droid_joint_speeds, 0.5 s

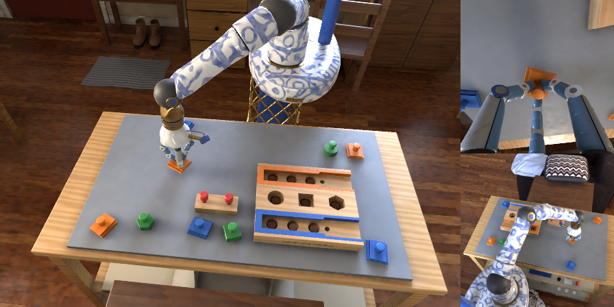R joints 7 62 -48 79 49 60 -22, 519 -319 63, 0 -1 -100, 75 -66 1, 12, tips 0 -13 145, 13 7 145, -12 7 145. Torso joints 538. Base. Camera 1153 -103 843, -65 -6 -76, -10 100 1

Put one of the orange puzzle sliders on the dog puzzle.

[-0.52, -0.29, -0.08, 0.44, -0.06, -0.09, 0.02, 1.00, 0.000, 0.000, 0.000, 0.000, 0.000, 0.000, 0.000, 0.000, 0.000, 0.000, 0.000, 0.000, 0.000]
